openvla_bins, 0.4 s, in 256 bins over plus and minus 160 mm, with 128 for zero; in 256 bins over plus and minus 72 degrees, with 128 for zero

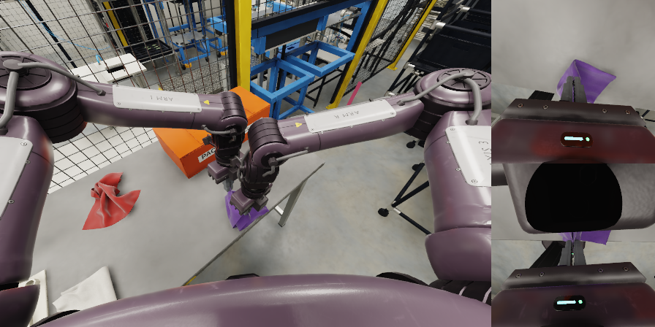R 2 141 559, -14 63 76, 72 -46 51, 4. L -57 77 605, -5 72 69, 75 -43 50, 3. Base. Head -6 53. Camera 621, 0 -60 -80

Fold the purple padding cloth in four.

149 128 156 126 125 130 0 151 125 154 126 126 129 0 128 128 128 128 128
